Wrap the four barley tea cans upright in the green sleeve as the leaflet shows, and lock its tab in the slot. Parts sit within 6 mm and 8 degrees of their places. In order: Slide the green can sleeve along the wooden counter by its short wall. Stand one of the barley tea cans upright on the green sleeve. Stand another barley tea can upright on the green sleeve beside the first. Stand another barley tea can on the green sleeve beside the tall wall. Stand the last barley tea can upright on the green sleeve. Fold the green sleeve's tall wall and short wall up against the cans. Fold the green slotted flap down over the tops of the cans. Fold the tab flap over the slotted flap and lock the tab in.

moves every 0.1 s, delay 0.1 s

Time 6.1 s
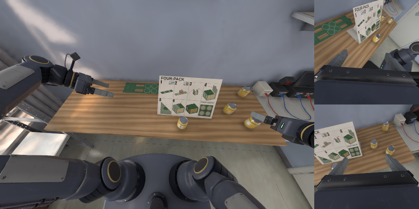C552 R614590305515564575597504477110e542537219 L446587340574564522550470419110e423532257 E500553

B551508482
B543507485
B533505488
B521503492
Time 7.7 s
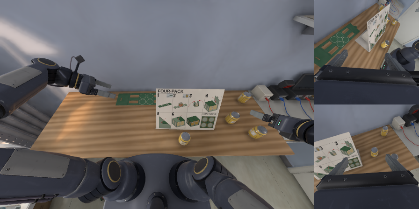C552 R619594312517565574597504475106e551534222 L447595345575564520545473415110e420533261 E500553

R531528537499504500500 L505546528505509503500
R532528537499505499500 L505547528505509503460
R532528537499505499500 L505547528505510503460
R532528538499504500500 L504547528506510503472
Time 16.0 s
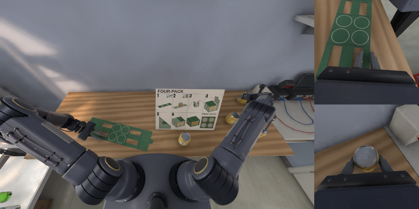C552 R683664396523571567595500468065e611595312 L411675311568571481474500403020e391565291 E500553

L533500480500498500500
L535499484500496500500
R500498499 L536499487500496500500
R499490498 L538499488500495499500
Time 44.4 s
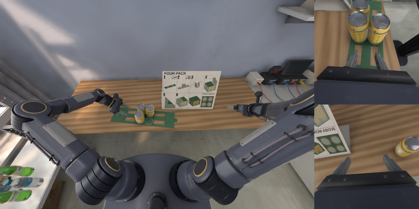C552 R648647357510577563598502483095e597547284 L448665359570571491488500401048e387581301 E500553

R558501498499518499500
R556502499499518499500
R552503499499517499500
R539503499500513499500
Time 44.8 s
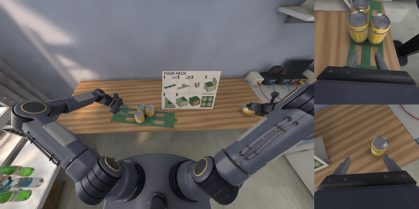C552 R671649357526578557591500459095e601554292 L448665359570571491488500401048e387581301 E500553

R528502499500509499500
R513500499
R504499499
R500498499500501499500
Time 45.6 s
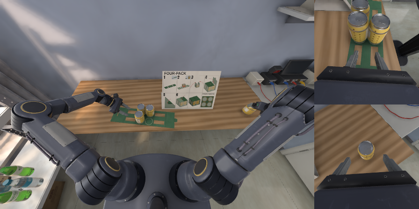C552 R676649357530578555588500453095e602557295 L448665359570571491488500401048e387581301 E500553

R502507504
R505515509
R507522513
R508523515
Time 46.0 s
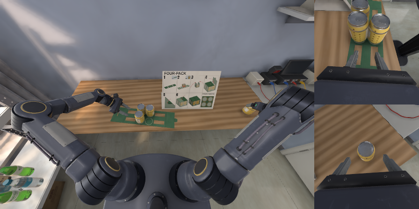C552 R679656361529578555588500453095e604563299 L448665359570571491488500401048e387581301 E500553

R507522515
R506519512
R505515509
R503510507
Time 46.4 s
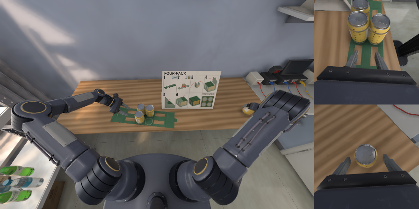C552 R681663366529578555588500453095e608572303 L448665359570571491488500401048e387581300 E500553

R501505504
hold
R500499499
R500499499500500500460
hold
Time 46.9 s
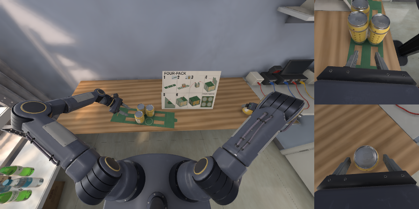C552 R682665367530578555588500453095e608574304 L448665359570571491488500401048e387581300 E500553

hold
hold
hold
hold
hold
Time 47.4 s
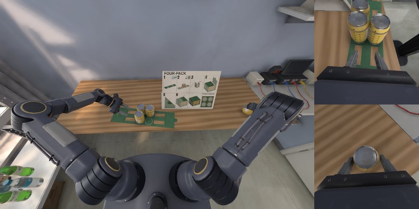C552 R682665367530578555588500453065e608574304 L448665359570571491488500401048e387581300 E500553

hold
hold
hold
R497489499
R491478498500499500500
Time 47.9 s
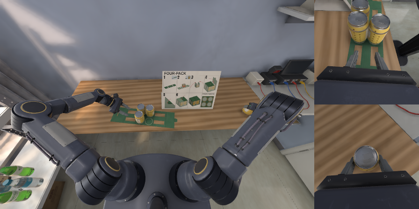C552 R681664367529578555588500453064e607573304 L448665359570571491488500401048e387581300 E500553

R476472498501496500500
R460474497500493500500
R450476497499491501500
R447479496499490501500
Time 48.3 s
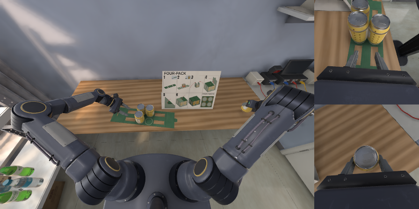C552 R666653366524578557592500461064e600559299 L448665359570571491488500401048e387581300 E500553

R446483495499489501500
R445485494499488500500
R444487494499488500500
R443488494499488501500
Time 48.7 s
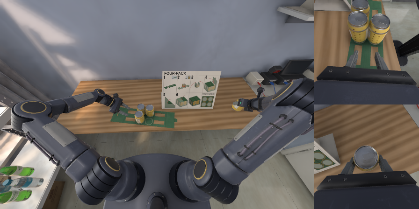C552 R643647364514579559597499477064e593547290 L448665359570571491488500401048e387581301 E500553

R443490493499487501500
R443492492499487501500
R443494492499488500500
R444496492499488500500
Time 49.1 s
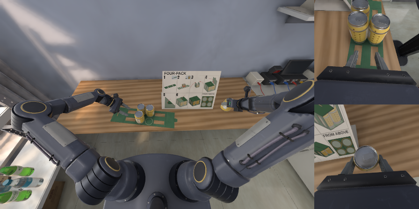C552 R619644361503580559600500495064e587540282 L448665359570571491488500401048e387581301 E500553

R443497491500488501500
R444498490500488501500
R443498489499488500500
R444499489499489500500
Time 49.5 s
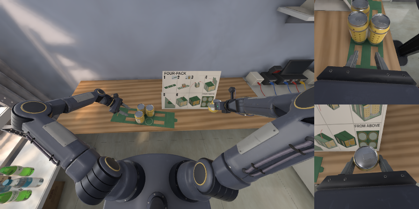C552 R595644358493581558599500512064e583536276 L448665359570571491488500401048e387581301 E500553

R444501489500490500500
R446502490500490500500
R446502490499490501500
R445503489500491501500
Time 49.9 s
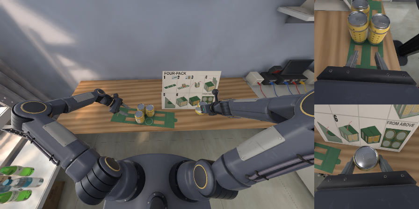C552 R568645353483582555596500529064e581535273 L449665359570571491488500401048e387581301 E500553

R445504489500491500500
R446505489500492500500
R446505489501492501500
R447506489501492501500
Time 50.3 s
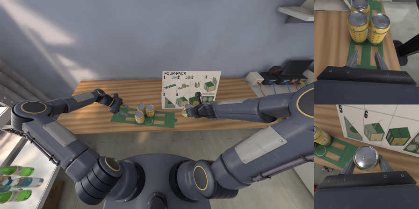C552 R548647350478581554592500539064e582536277 L449665359570570491488500401048e387581301 E500553

R446506490501492501500e499510526
R445506491501493501500e493510531
R445508490501493501500e490513536
R446509490501493501500e486515539
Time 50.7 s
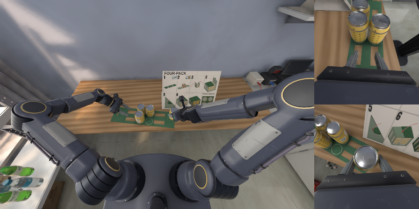C552 R524651346472581552588500548064e580540290 L449665359570571491488500401048e387581301 E500553

R447510491502493502500e481517540
R447511492502493502500e476519540
R449512493502493502500
R454511493501493501500
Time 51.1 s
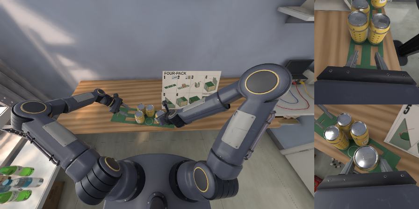C552 R499657342464579550582500558064e570548308 L449665359570571491488500401048e388581300 E500553

R464508494501494501500
R476505496501496501500
R489502497
R497500498
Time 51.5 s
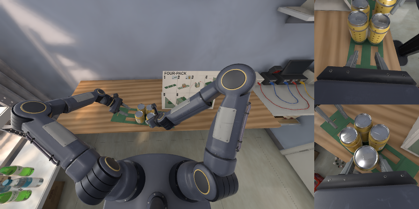C552 R490659341461578549579500562064e563553315 L449665359570570491488500401048e388581300 E500553

hold
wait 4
R502498500
hold
hold
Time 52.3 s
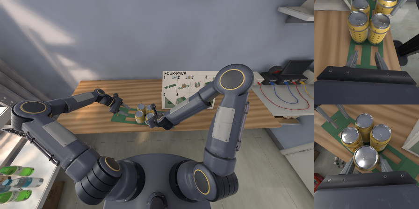C552 R490659341461578549579501562064e563553315 L449665359570570491488500401048e388581300 E500553

hold
R497502503
R494506508
R492508511
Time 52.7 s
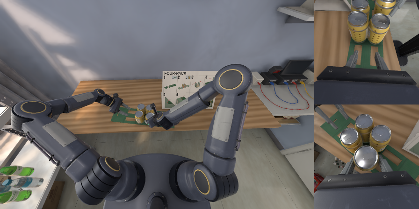C552 R488661344461578549579501562064e561555316 L449665359570570491488500401048e388581300 E500553

R493508510
R496506506
R498505502501500501510
R500503500501500501507
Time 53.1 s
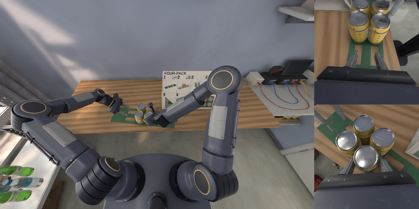C552 R486664347461577549579500562064e559559320 L449665359570570491488500401048e388581300 E500553

R501501499500500500500
hold
hold
hold
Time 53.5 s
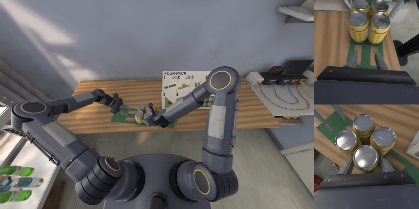C552 R486665347461578549579501562071e559559320 L449665359570570491488500401048e388581300 E500553

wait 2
R505491494
R509482489
R513474483
R516470481500499500477
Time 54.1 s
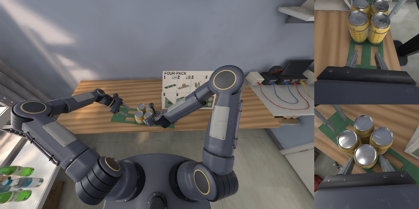C552 R489658343461578549579500562071e562552314 L449665359570570491488500401048e388581300 E500553

R516469486500494500500
R515471493500489500500
R515476500499485500500
R514482504499483500500
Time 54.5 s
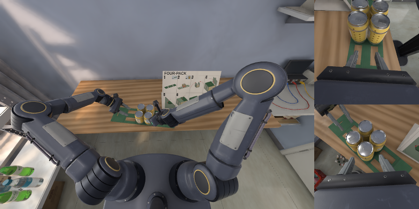C552 R494647339456578545571500570065e569541297 L449665359570570491488500401048e387581301 E500553

R513488508500482501500
R514495509501482502500
R515505509501483502500
R517513511501483502500
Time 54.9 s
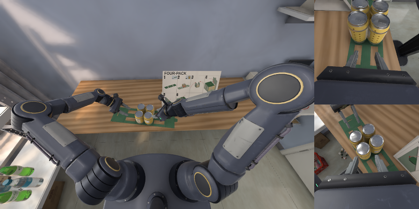C552 R501644344443577530548501588048e570538292 L449665359570570491488500401048e388581301 E500553

R517521512501483503500
R515527511502483504500
R513533511502484504500
R511534510502485504500
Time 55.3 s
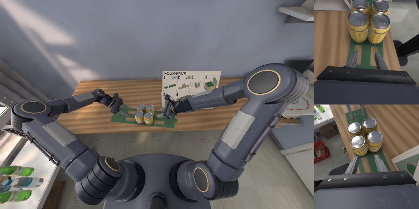C552 R507654348435574518527501596048e576549305 L449665359570571491488500401048e387581300 E500553

R508529508502488503500
R505520505501492502500
R502509501
hold
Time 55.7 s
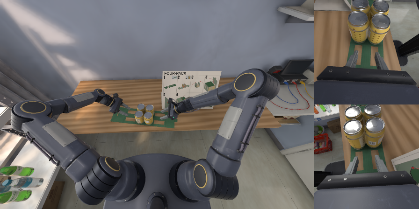C552 R509665351430571509512500599048e579558314 L449665359570571491488500401048e387581300 E500553

hold
hold
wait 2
R501506499 L499506499
R502513499 L499513499
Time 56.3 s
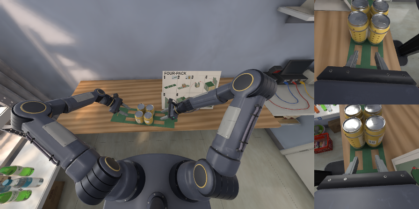C552 R509666351430571509512500599048e579559314 L448666359570570491488500401048e387582301 E500553

R503518500500500501500 L498518500
R503519500 L498519500
R502517499 L498517499
R501511499500500500497 L499512499501500501497
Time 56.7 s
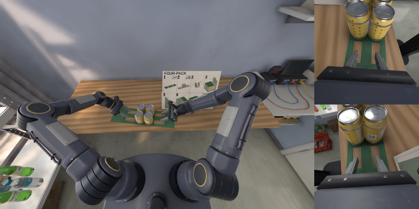C552 R510673352429570508512500599048e582566318 L447673359570570491488500401048e387587303 E500553

R501507499500500500496 L500507499501500501496
R501505499 L501504499
R501502499501500500497
L501501500500500500497
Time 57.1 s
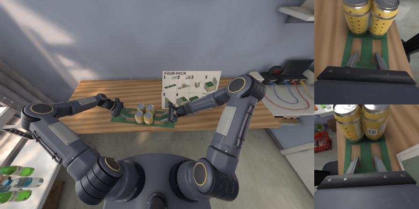C552 R510676352429570509512500599041e583568320 L447676359570571491488500401045e387588303 E500553

R500501499500500500497
L501501500500500500497
R501501500500500499497
L501501500500500500497
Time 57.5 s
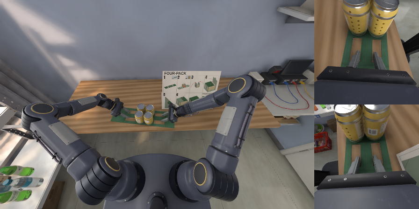C552 R510676352429570508512500599036e583568320 L447676359570571491488500401038e387588304 E500553

R500501500500500500497
L501501499500499500497
hold
hold
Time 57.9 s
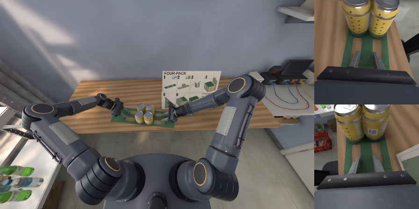C552 R510676352429570508512500599035e583568320 L447676359570571492488500401036e386588304 E500553

R500498499500500496490 L501497499501500504490
R499494499499500493500 L502494499501500507500e506486500
R498489499499500489500 L503489499502500511500e511477501
R497486499499500486500 L504485499502500514500e516469501
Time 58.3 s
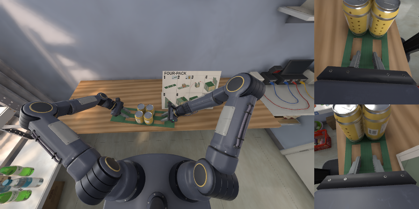C552 R510674351434575508512500599035e574560318 L447674359565576492488500401035e389582303 E500553

R495485500499500485500 L505484499502500515500
R494485500498500485500 L507485498502501516500
R492486500498499485500 L508486498502501516500
R491487501499499485500 L509486498502501516500
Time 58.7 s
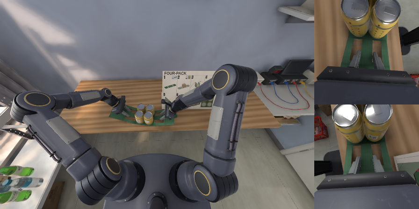C552 R508668352457590504512501599035e551549311 L450668358543590495488500401035e400567304 E500553

R490488501499500485500 L510488499502500515500
R491490501499500487500 L509490499502500513500
R492493501500500489500 L508492499501500510500
R495495500500500493513 L506494499501501507513
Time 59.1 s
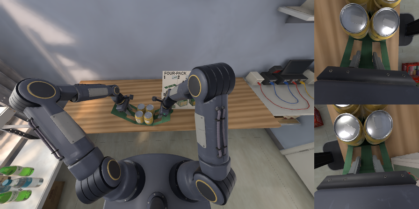C552 R505664352474597502512501599035e532546303 L453664358525597497488500401035e411558305 E500553

R497497500
L502498499500500501500
R500499500501499500500
hold
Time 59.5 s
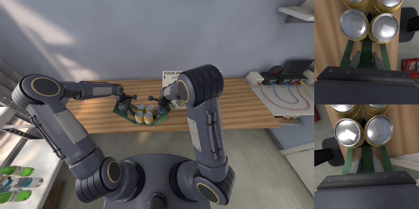C552 R504663352479598502512500599040e529546302 L454663358520598498488500401048e413557306 E500553

hold
R502499498500500501500 L499499499
R508497498501500504500 L493496499500500496500
R516494497501500508460 L485494501499500492500
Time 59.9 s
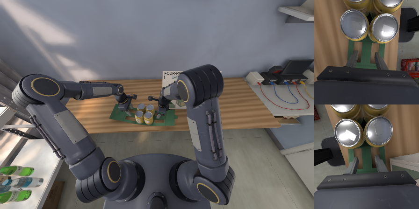C552 R504663352478598502512500599048e531545302 L454663358521598498488500401048e411557305 E500553

R526492495501500512460 L474492502498500488500
R535491495502500515460 L465492503498500484500
R543494495502500517460 L457494504498500483500e462526486
R546497494502500518469 L454497505498500483500e464532490
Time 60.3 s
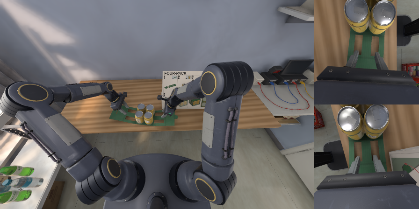C552 R516660351461592505512500599024e556543304 L441660360540592495488500401048e398564299 E500553

R550499493502500519500 L450499505498500483500
R549499493502500518500 L451500505498500483500
R546502494502500517500 L453502504498500483500
R539507495502500515500 L459506504498500484500
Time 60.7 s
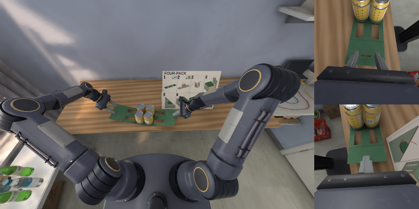C552 R536660349438578508512500599000e580548303 L420660362561579493488500401048e386579297 E500553

R525520496501500510500 L474520502499500490500
R510531498 L490532501
R501531499 L500531499
R499523499 L502524499e498517504
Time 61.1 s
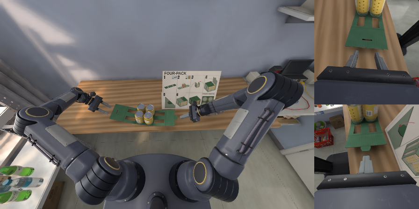C552 R545669348429570508512500599000e589559309 L410669363570571492488500401048e383592300 E500553

R500512498 L502513499
hold
hold
hold
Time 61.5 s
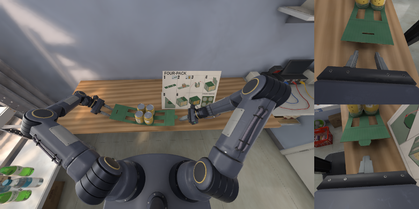C552 R545674347429570509512500599000e589561311 L411674363570571492488500401048e383594301 E500553

hold
hold
R500500499
R499500499
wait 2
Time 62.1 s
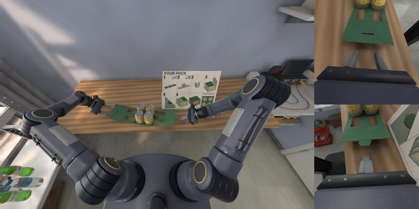C552 R544674347429570509512500599000e589561311 L411674363570571492488500401048e383594301 E500553

hold
R490498501 L511499497
R481495502 L522498496
R482483501 L526492496500501500500
R488470500 L525483496
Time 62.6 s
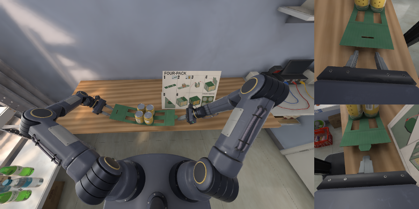C552 R539673348429570508512500599000e587559310 L417674363570571492488500401048e383591300 E500553

R489464500 L523474496
R487463500 L521468496
R484465501 L522467497e505478493
R481467502 L525470496
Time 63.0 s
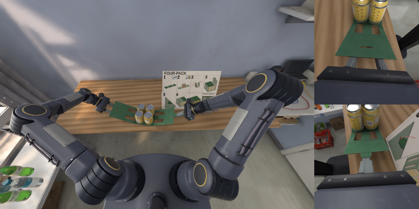C552 R533656349430570509512500599000e581548302 L427661361570571491488500401048e386581298 E500553

R478468502 L528472496
R476469502 L529473496
R474472502 L531475496
R471474503 L533477495
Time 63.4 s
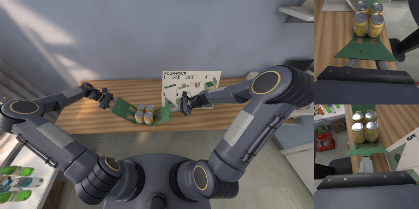C552 R524645350430570509512500599000e576542296 L438651360570571491488500401048e389572296 E500553

R469477503500500500500 L535480495
R468480503 L535484495
R467483503 L536488495e507493502
R468486503 L534492495
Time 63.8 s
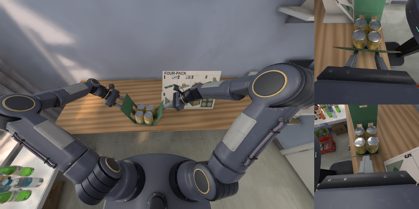C552 R510635352430571508512500599000e570539294 L452643358570571491488500401048e394566296 E500553

R474491502 L528497496
R479494501 L523500496
R482495501 L520504496
R483496501 L519508496
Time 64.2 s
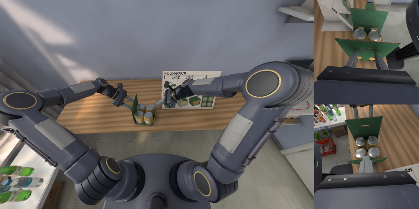C552 R498632353430571508512500599000e566539295 L465643357570571491488500401048e396565298 E500553

R483498501500500498500 L518511497
R484500501500500496500 L515514498
R485501501500500494500 L510516498
R485502501499500492500 L507516498
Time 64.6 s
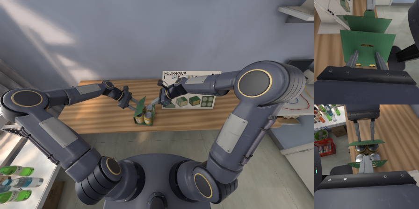C552 R492631354433574508512500599000e560538296 L470648356570571491487500401048e397567302 E500553

R489503501499500490500 L503510498
R492503500499500489500
R495503499498500487500
R497502499498500486500
